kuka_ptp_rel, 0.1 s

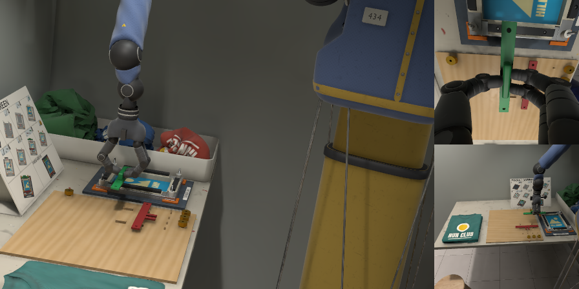R joints 32 96 -81 117 -42 -14 -3, 320 -661 103, -1 2 -100, -30 95 3, 9, tips 0 -17 157, 15 14 159, -15 15 159. Torso joints 946. Camera 2032 233 803, -90 -33 -28, -38 91 15

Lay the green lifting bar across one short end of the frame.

PTP_REL {A1 -0.23, A2 1.85, A3 -2.23, A4 -0.44, A5 2.80, A6 0.97, A7 -2.15}
GRIP(0.0)
